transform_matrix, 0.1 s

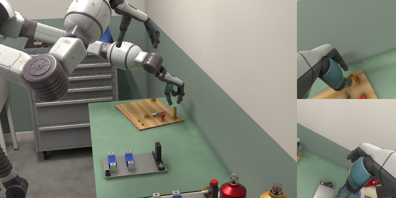R 700 -123 523, 0 0 -100, 100 0 0, 119, tips 21 -14 152, 30 130 154, 6 130 155. L 891 279 108, -1 2 -100, -92 -39 0, 13, tips 22 -34 153, 23 -82 155, 9 -54 93. Camera 699 -1644 892, 3 93 -37, 100 -3 -2
right matrix: 0.001 1.000 -0.003 0.700 1.000 -0.001 0.002 -0.123 0.002 -0.003 -1.000 0.523; gripper: 0.119; thumb: 0.021 -0.014 0.152; index: 0.030 0.130 0.154; middle: 0.006 0.130 0.155
left matrix: 0.395 -0.919 -0.005 0.891 -0.919 -0.395 0.020 0.279 -0.020 -0.003 -1.000 0.108; gripper: 0.013; thumb: 0.022 -0.034 0.153; index: 0.023 -0.082 0.155; middle: 0.009 -0.054 0.093

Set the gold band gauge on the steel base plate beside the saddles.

left matrix: 0.403 -0.915 -0.006 0.892 -0.915 -0.403 0.020 0.278 -0.020 -0.003 -1.000 0.102; thumb: 0.021 -0.034 0.153; index: 0.023 -0.081 0.155; middle: 0.008 -0.054 0.093
